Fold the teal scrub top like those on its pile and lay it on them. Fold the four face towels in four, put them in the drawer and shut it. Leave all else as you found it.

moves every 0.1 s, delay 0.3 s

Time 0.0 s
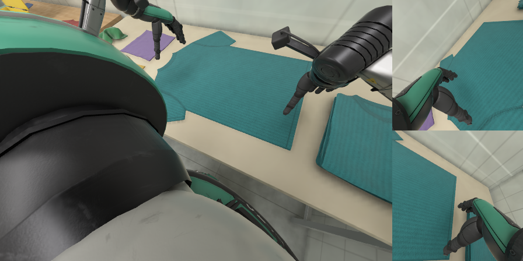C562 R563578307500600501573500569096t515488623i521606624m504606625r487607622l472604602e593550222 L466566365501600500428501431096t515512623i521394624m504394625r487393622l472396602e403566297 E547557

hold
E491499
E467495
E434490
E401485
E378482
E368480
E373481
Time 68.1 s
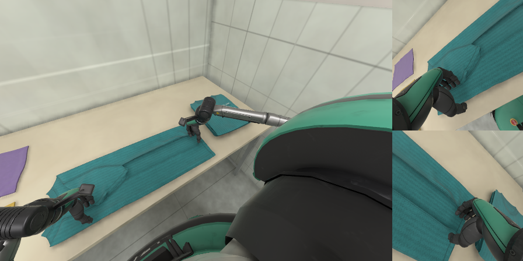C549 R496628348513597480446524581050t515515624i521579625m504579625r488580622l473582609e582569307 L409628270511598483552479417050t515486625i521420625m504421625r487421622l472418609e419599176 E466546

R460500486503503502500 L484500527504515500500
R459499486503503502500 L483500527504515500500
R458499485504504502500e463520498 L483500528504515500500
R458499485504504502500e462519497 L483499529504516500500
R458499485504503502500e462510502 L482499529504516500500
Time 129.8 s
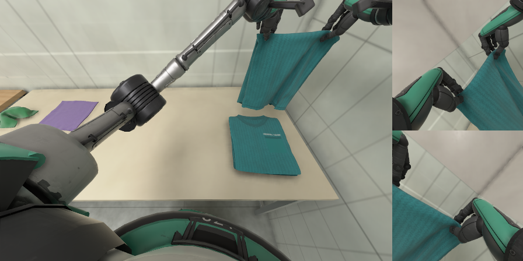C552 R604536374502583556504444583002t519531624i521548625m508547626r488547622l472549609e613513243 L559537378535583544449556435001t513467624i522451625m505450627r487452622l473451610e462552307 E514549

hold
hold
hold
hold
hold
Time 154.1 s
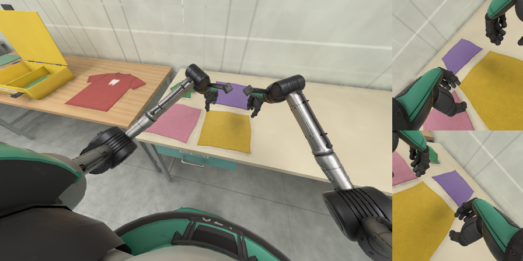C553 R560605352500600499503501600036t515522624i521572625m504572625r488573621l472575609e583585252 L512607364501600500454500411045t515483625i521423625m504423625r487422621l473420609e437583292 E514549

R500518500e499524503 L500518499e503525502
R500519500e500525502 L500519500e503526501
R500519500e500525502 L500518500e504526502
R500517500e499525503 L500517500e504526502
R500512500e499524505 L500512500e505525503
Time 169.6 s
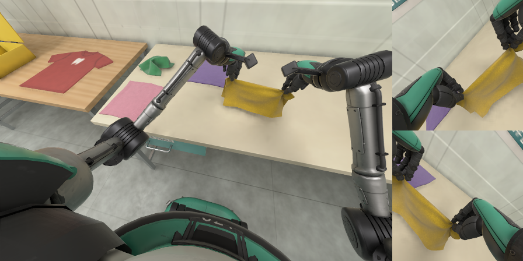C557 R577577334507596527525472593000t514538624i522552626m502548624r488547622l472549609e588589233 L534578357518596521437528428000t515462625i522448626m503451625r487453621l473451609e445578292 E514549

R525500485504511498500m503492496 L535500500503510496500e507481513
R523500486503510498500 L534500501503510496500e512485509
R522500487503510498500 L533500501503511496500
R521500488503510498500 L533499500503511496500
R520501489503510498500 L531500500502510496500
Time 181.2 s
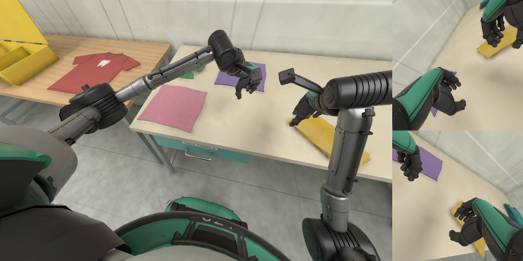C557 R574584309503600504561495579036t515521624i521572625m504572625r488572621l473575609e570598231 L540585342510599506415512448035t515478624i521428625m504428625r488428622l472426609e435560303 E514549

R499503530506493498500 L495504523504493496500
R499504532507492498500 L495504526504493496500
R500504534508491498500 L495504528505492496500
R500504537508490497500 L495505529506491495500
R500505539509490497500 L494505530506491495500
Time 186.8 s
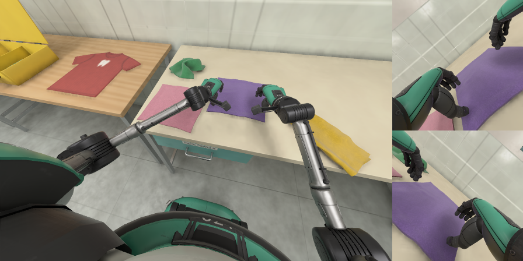C557 R566605352501591541503459591053t515509625i521577625m504577625r488578621l472579609e575596231 L518607365519591536457541419056t515495624i521423625m504423625r488423622l472421609e425582285 E514549

R505498516489501500500 L506497517491501505500t500496500
R505500516489501501500 L505500517491500506500
R504503515489500501500 L505503517490500506500
R504505515490500500500 L506504516491501505500
R504505515490501500500e503479524 L506505516492501504500
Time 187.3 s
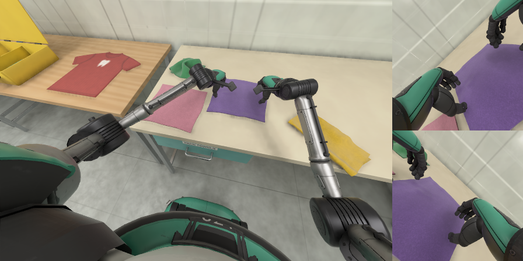C557 R568604359501597523505477597046t515516625i521577625m504577625r488578621l472579609e575589246 L520605372511597521453524415045t515484625i521423625m504423625r488423622l472421609e435574294 E514549

R503506513491501500500e506477523 L505506515492501504500
R504507511492501500500e504480518 L504507513493500504500
R503509509494500500500e501485514 L503509509495500503500
R501513504497500500500e503492506 L501513504497500502500
R500515501e503499499 L500515502
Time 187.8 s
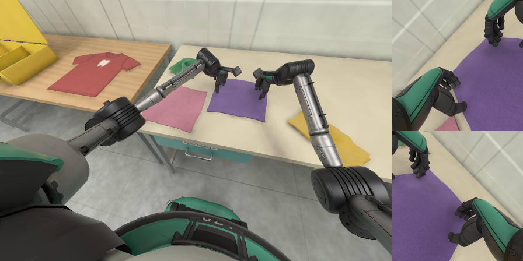C557 R570608366500600504506496600046t515516625i521577625m504577625r488578621l472579609e576578259 L523609380503600503450504413045t515483625i521423625m504423625r488423622l472421609e449566300 E514549

R500510499 L500510500
hold
hold
Lm500499500
R501503500t500503499i500498500m500498500r500497500l500498500 Lt500497500i500503500m500502500r500504499l500502500
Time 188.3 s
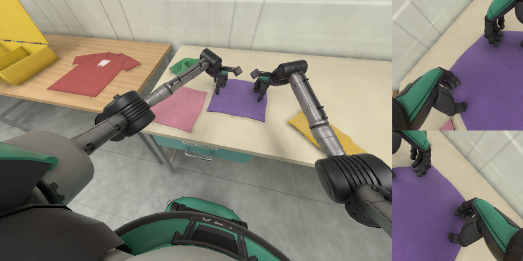C557 R570613368500600500506500600045t515517625i521577625m504577625r488578621l472579609e577576261 L524613382500600500450500413044t515483625i521423625m504424625r488423622l472421609e452565300 E514549

Rt500505500i500495500m500496500r500495500l500496500 Lt500495500i500505500m500504500r500506499l500504500
Rm500496500l500496500 Lt500495500
Rt500504500i500495500m500496500r500495500l500496500 Lt500495500i500505500m500504501r500504500l500504500
Rt500505500i500495500m500496500r500495500l500496500 Lt500495500i500505500m500504501r500504500l500505500
Ri500495500m500496500r500495500l500496500 Lt500495500i500505500m500505500r500504500
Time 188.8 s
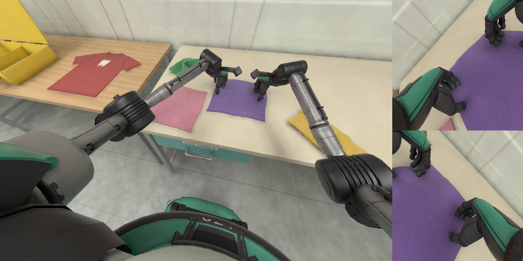C557 R571613368500600500506500600039t515520625i521572625m504573625r488573621l472575609e577576261 L524613382500600500450500413037t515480625i521427625m504427625r488429621l472425609e452565300 E514549

Rt500505500i500495500m500496500r500495500l500495500 Lt500494500i500505500m500505500r500504500l501505500
Rt501505500i500495500m500496501r500495500l500495500 Lt500494500i500506500m500505500r500504500l501506500
Rt501505500i500495500m500496501r500495500l500495500 Lt500494500i500506500m500505500r500504500
Rt501506500i500494500m500495500r500495500l500495500 Lt500494500i500506500m500505500r500504500l500505500
Rt500506500i500494500m500494500r500495500l500494500 Lt500494500i500506500m500505500r500504500l500505500
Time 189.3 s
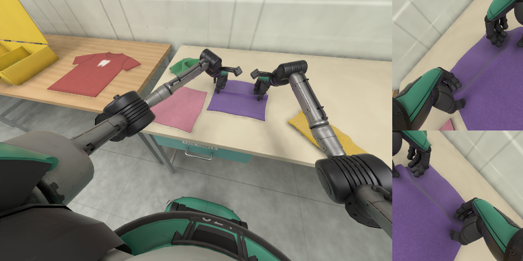C557 R570613368500600500506500600029t514524625i521566626m504568625r488566621l472569609e577576261 L524613382501600500450500413025t515474625i521434626m504434625r488434621l473432610e452565300 E514549

Rt500506500i500494500m500495500r500495500l500494500 Lt500493499i500507499m500505500r500504500l500506500
Rt500506500i499493500m500495500r500495500l500494500 Lt501493499i500507499m500505500r500504500l500506500
Rt500506500i499493500m500494500r500495500l500494500 Lt501494499i500507499m500505500r500504500l500506500
Rt500507499i500492499r500495500l500494500 Lt500495500m500505500r500504500l500506500
Rt500507500i500492499m500494500r500495500l501494500 Lt500495500i499506500m500505500r500504500l500506500
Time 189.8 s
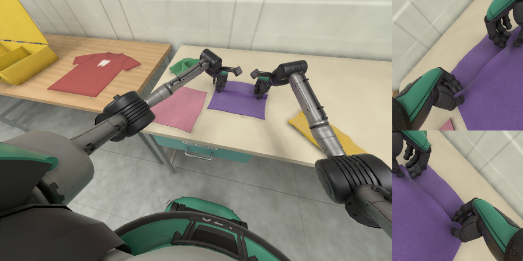C557 R570612368500600500506500600012t515532625i521557626m504559626r488557622l472559609e577576261 L524613382501600500450500413008t515465625i522442626m504442625r488441621l473442610e452565300 E514549

Rt500507499i500492498m500494499r500495500l501494500 Lt500494500i499506500m500506500r500504500l500506500
Rt501502499m500494499r500495500l500495500 L498505500t500499499i499508498m500502499r500504500
Ri499496499r500496500 Lt500489497m500504498r500507500
Rt502518494i498490496m500495497 Lt502475491i499514495m500508496
Rt503531488i498484493m500493496 Lt504463483i498520491m501511495
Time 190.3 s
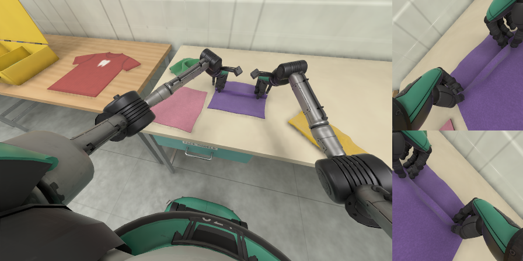C557 R570612368500600501506499600005t515534625i522552626m504554626r488549622l472550610e577576261 L524613382501600500450501413004t515465625i521447626m504445626r488448621l472450610e452565300 E514549

Rt505540481i498479490m500490494 Lt504461480i497523489m501511494
hold
Lm500510495
hold
hold
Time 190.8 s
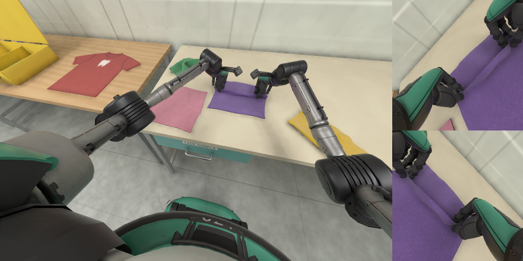C557 R570612368500600501506499600002t515536625i521552626m503554626r488548622l472549610e577576261 L524613382501600500450501413000t516462625i522447626m504447625r488453621l472451610e452565300 E514549

R502497500 L498498500
R502489500 L498490500500500500500
R502483500 L499483501501500500500
R501479500501500500500 L499479500
R501478499502500500500 L499478499501500500500
R501478499 L500477499502500499500
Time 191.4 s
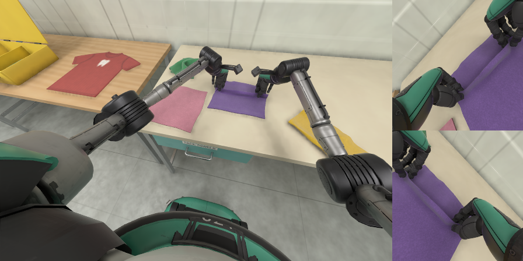C557 R570608367500600500506500600002t515537625i521553626m502554626r488548622l472549610e577575260 L524609381501600500450501413000t516461625i522446627m503447625r488453621l472451610e451564300 E514549

R501477499502500499500 L500477500502500499500m501511495
R501475499 L500476500502500499500
R502473497503501500500 L501473498502501499500e494491504
R503471496504501500500 L502471497503501498500
R504472494504502500500 L504472497503502498500
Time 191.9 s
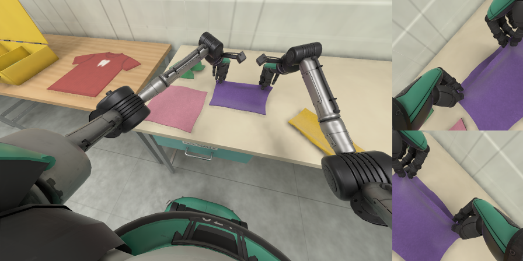C557 R571596367501600504506496600002t515537625i521553626m502554626r488547622l472549610e579573261 L524597382502600504450504413000t516461625i522446627m503448625r488453621l472451610e449562302 E514549

R505474493504503500500 L505475497504503498500
R507479491504503499500 L508479497504504498500
R509484489505504499500 L510484497504504497500
R513487485505507500500 L516486496504507497500
R516489481505509500500 L521488495504509497500
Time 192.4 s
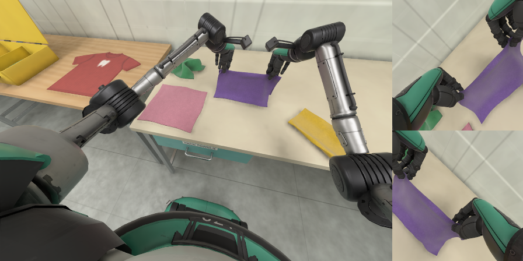C557 R573582365502599512511488599002t515537625i521553626m502554626r488547622l472549610e583573259 L527583381506599510447512416000t516461625i522446627m502448626r488453621l472451610e447559303 E514549

R519489478505511499500 L526489495504511497500
R521491475505513498500 L530491494504513496500
R522493474505513498500 L533493494504514496500
R521495474504513498500 L533495493504514496500t503463481
R521498474503513498500 L533497493504513496500
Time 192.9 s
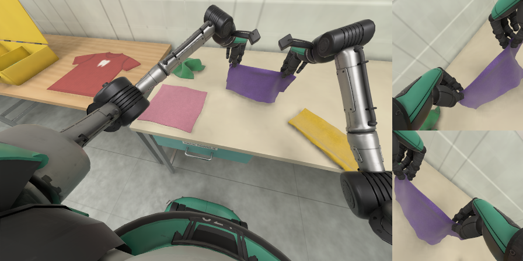C557 R582576354507597522528477593001t514537625i521553626m502554626r488547622l472549610e588578250 L539577378515598516434521428000t517461625i522446627m502448626r488453621l472451610e452558303 E514549

R520500475503513498500 L533499492503513496500
R519500476503513499500 L533500491503513496500
R520500476503512498500 L534500491503512496500
R519501475502512498500e508504480 L534501490502512496500e522486497
R518502475502512498500e508503481 L533502488501512496500e520482498
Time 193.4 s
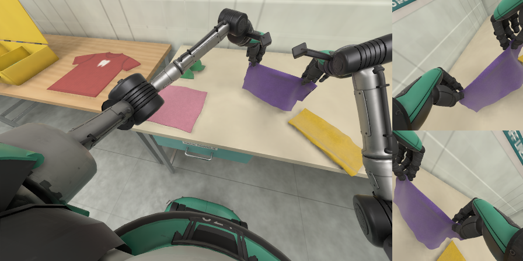C557 R593574341516595527549469582001t514538624i522553626m502554626r488547622l472549610e592583239 L558575374525595516420530448000t517460625i522445627m502448626r488453621l472451610e463555302 E514549

R514502475502511498500 L528501487502511496500e517486497
R510503475503509497500 L523503485502510496500e512494496
R505507472503508497500 L517507481502508496500i496526489e501503499
R501513470502507497500 L511513477501507496500e490511501
R493517475502505497500 L498518479501504496500e477519504
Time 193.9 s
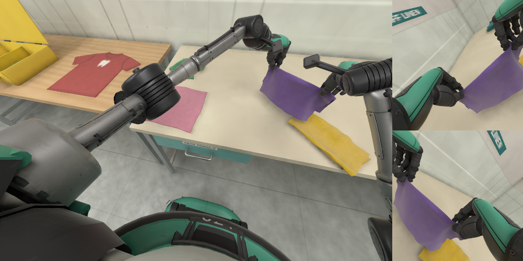C557 R602575327525593528563462568000t513538624i522553626m502554626r488547622l472549610e595585227 L574576368534593513413537466000t518460625i522445627m502448626r488453621l472451610e473548300 E514549

R485519482502502498500 L486520483501502496500t502462481e468524504
R479520487501500498500 L479522486m502510495
R477520488 L477521487
R478519488 L477521487499500499500t502462480
R479517487 L478519487
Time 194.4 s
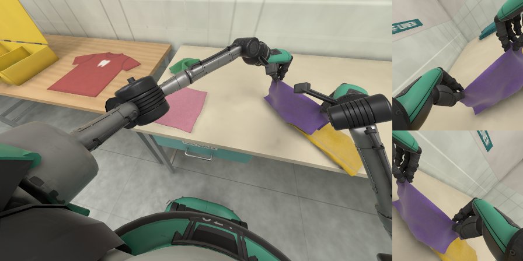C557 R596585315532590530565456562000t513538624i522553626m502554626r488547622l472549610e594590214 L571586357541590514414543473000t518460625i523445627m502449626r488453621l472451610e461558302 E514549

R480517488 L479518487
R480517488 L480517488e478516493
R482517489499500501500 L482518489500500501500
R483517490 L483518490
R484518491498500502500 L484518491499500502500
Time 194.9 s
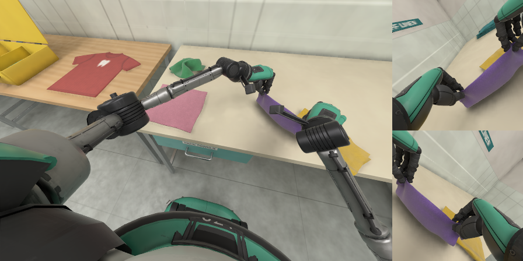C557 R586594309532590530565456562000t513538624i522553626m502554626r488547622l472549610e590593207 L561595351542590513414544473000t518460625i523445627m502449626r488453621l472451610e446567300 E514549

R486517491498500502500 L485518491498501503500
R486515491498500502500e496502495 L486516491499501503500
R486514492497500503500 L486514491499500504500
R486512492497500503500 L486512492499500504500
R486511492497500503500 L487511492498500504500
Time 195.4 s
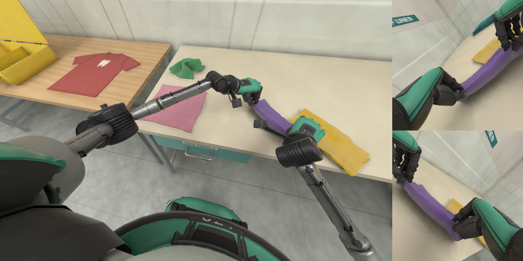C557 R577604304529592528566460563000t513538624i522553626m502554626r488547622l472549610e586595203 L552605346538592512413540473000t518460625i523445627m502449626r488453621l472451610e438572297 E514549

R487509492497500503500 L487510492498500505500
R488508493497500503500 L489507493499500504500
R493505495498500502500 L492505496499500503500
R498502498499500501500
hold
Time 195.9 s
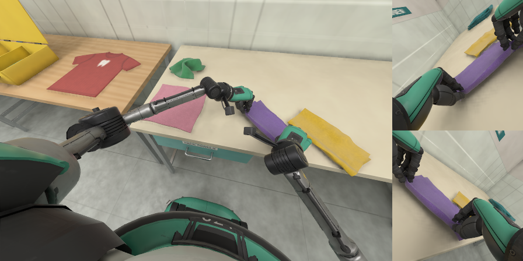C557 R570609300524594523568467565000t513538624i522553626m502554625r488547622l472549610e582597201 L545610342531594510410533471000t518460625i523445627m502449626r488453621l472451610e432573295 E514549

hold
Rt506531485i498481492m502492496r499502500l500502500 Lt501467483i496522490m502507495r499498501l499498500
R500499500t503513494i499499498m502502498r499511501l499509501 Lt499486493i498505498m501496499r499489501l498491501
Rt502492500i500512500m501514500r499523502l499520501 Lt497510499i498490500m500483501r499479501l499480501
Rt502483501i501517500m501512500r500517500l500521500 Lt496519499i499485499m501480500r500479500l501478500
Rt502480501i500517499m501515500r501508499l501512499 Lt497522500i499483498r501487499l502486499
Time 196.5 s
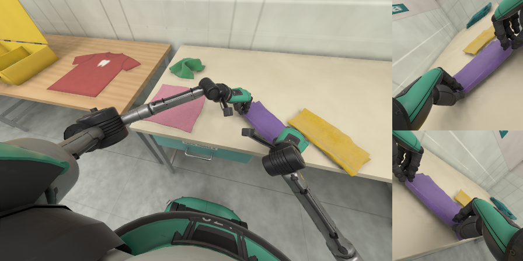C557 R569610299523595522569468565001t513539624i520554627m503555625r487551622l472552610e582597201 L544611341530595509410531471000t518459625i523443627m503447625r487449622l471448610e432572295 E514549

Rt500488500i500509499m500508500r501506498l502506499 Lt499512500i499491498r501494499
Rt500497500m500504500l501503499 Lt500503500i500498499m500499500l500498499
Ri500499500r500504500 Li500501500
Ri500499500
Rl500501500
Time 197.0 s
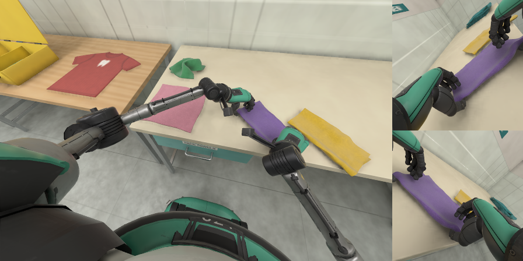C557 R569610299523595522569468565037t515521624i521573625m504572625r488571621l473573609e582597201 L544611342530595509410531471036t515479624i521427625m504428625r488428622l472427610e432572295 E514549

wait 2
R499498499499500501500 L499499499500500501500
R498497499497500503500 L498497499499500503500
R497492499495500505500 L497492498498500506500
R497487499493500507500 L497487498498500508500
R500481502492499508500 L498481499497498509500
R505474506492497508500e499500528 L500474499497496509500
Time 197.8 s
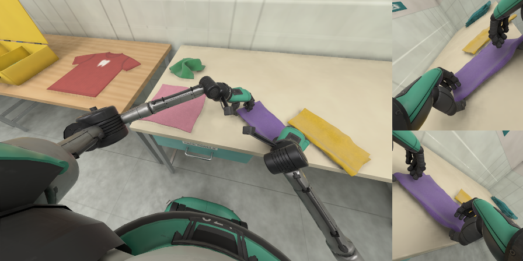C557 R569608299519597518570474566036t515521625i521572625m504572625r488573622l473574609e581597203 L543609341526596508408527471035t515478624i521428625m504428625r488428622l472426609e432571296 E514549

R506469514493493507500 L494468503498492507500
R502466524494489506500 L482466510498487506500
R499469532496485503500 L471470514498483505500
R497475535498482501500 L465476516498482503500e480486503
R497484527500486500500 L471485512499486502500
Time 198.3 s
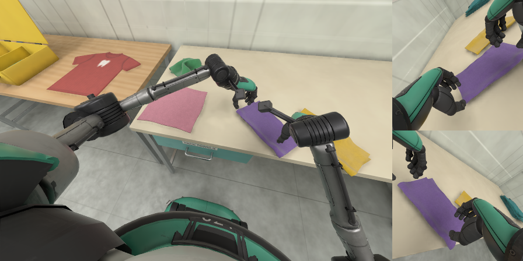C557 R569593306504600505563494577036t515522625i521572625m504572625r488573622l473574609e579597220 L537594343510599505411511456035t515478624i521428625m504428625r488428622l472426609e433563301 E514549

R499493513501493500500 L486493505499493501500
hold
hold
L501500500
B500503500
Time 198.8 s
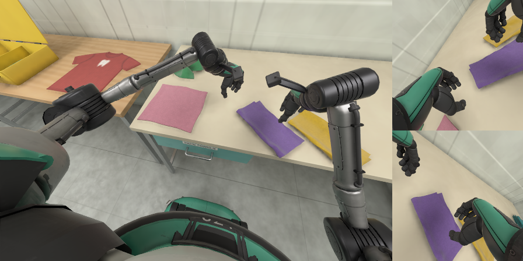C557 R569587315503600504549495587036t515522625i521572625m504572625r488573622l473574609e581594231 L528588347507600504420509441035t515478624i521428625m504428625r488428622l472426609e427559301 E514549

B500511500
B500523500
L496500500500500500500 B500534499
L495500501 B500544499
B499551500
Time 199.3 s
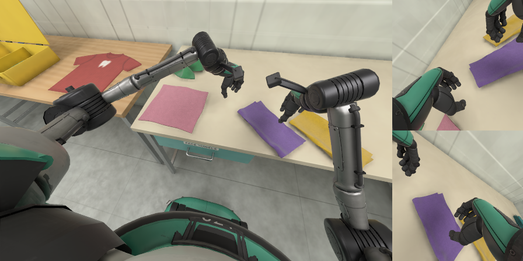C557 R568588315502600505550495587036t515522625i521572625m504572625r488573622l473574609e579594231 L527588347506600505419508441035t515478624i521428625m504428625r488428622l472426609e425559302 E514549

B499555500
B499556499
B500555499
B500551500
B500544500
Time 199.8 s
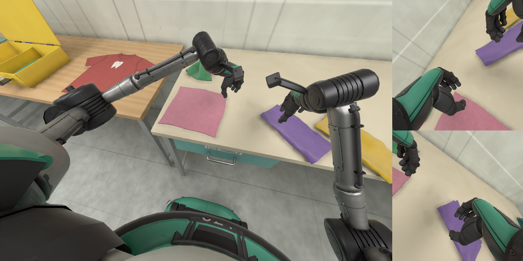C557 R569587315503600505549495587036t515522625i521572625m504572625r488573622l473574609e581594231 L528588347507600505419508441035t515478624i521428625m504428625r488428622l472426609e427559302 E514549

B499534500
B499523500
B500511500
hold
hold
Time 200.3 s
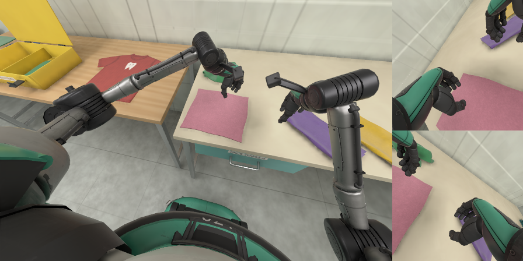C557 R569587315503600504549495587036t515522625i521572625m504572625r488573622l473574609e582594231 L528588347507600504419508441035t515478624i521428625m504428625r488428622l472426609e428559301 E514549

hold
hold
R493502504500497500500t500499500i500502500m500501500r500501500l500502500 L492503501500497500500t500502500i500498500m500498500r500498500l500498500
R489506510499494500500t500495500i500505500m500505500r500505500l500505500 L487507502499494501500t500505500i500495500m500495500r500495500l500495500
R487509513499492500500 L483509504499493501500i500496500
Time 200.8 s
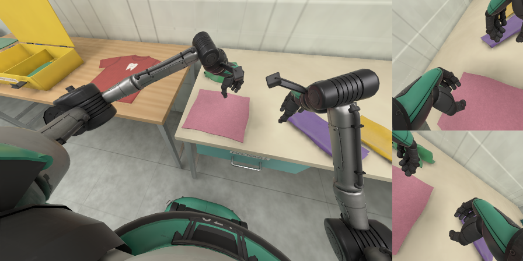C557 R569587315503600505549495587036t515522625i521572625m504572625r488573622l473574609e580594231 L528588347507600504419508441035t515478624i521428625m504428625r488428622l472426609e427559301 E514549

R485510514499491500500m500503500 L481510505499492501500
R482510515499490501500 L478511504499490501500
R480511517499489501500 L476511505498489502500
R480512518500489500500 L475512505498489502500
R480512518500488500500 L476513505498489502500
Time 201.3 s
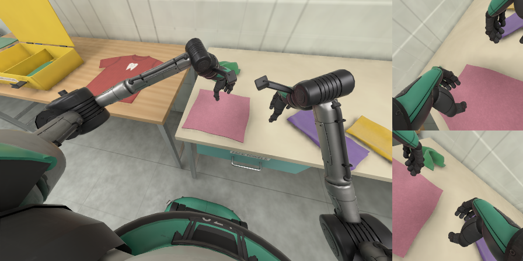C557 R560593323501600502534497594045t515517625i521577625m504577625r487577622l472579609e578594234 L517594349504600503430505429044t515483624i521423625m504423625r488423622l472421609e421561299 E514549

R479513518499488501500 L475514505499489502500
R479513518499489501500 L475514505499490502500
R481515517499491501500 L477516505499492501500
R483518515500494501500 L480518505499495501500
R486520512501497500500 L484520504
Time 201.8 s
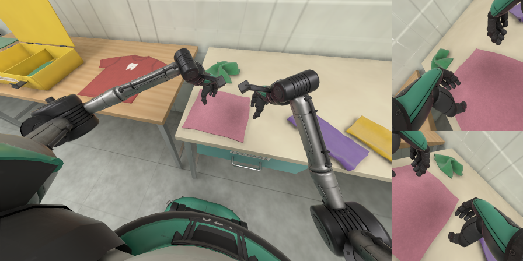C557 R549600333501600500513500599045t515517625i521577625m504577625r487577622l472579609e575593240 L503601352501600501445501416044t515483624i521423625m504423625r488423622l472421609e414563295 E514549

R488521509 L487521503500499500500
R493521505 L493521501e495502496
R498519501 L498518500
R500512500 L500511500
hold
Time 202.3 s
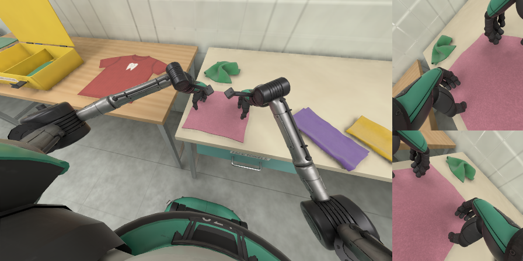C557 R543611338501600500509500600045t515517625i521577625m504577625r487577622l472579609e571593241 L497613354500600500448500414044t515483624i521423625m504423625r488423622l472421609e409564291 E514549

Li500499500
Lm501499501
Rt500504500i500497500m500498500r500497500l500497500 Lt500497501i500502501m501502501r500503500l501503500
Rt500506500i500495500m500496500r500495500l500495500 Lt500495500i500504500m500504500r500505500l501505500
Ri500495500m500496500r500495500l500495500 Li500505500m500505500r500505500l500505500
Rt500505500i500495500m500496500r500495500l500495500 Lt500495500i500506500m500505500r500505500l500505500
